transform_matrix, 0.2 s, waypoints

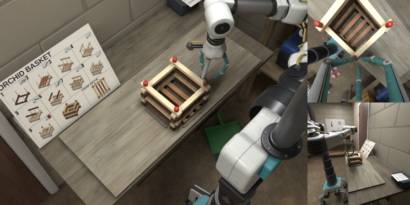R 344 -255 178, -1 0 -100, 26 -97 0, 29, tips 0 -21 199, 18 11 200, -18 10 199. Base. Camera -75 430 1264, 38 -36 -85, -70 -71 -1
matrix: 0.965 0.262 -0.005 0.344 0.262 -0.965 0.002 -0.255 -0.004 -0.003 -1.000 0.178; gripper: 0.029; thumb: 0.000 -0.021 0.199; index: 0.018 0.011 0.200; middle: -0.018 0.010 0.199
base: 0.000 0.000 0.000

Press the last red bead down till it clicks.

matrix: 0.965 0.262 0.001 0.344 0.262 -0.965 -0.003 -0.256 0.000 0.003 -1.000 0.166; thumb: 0.000 -0.021 0.200; index: 0.018 0.011 0.199; middle: -0.018 0.011 0.200
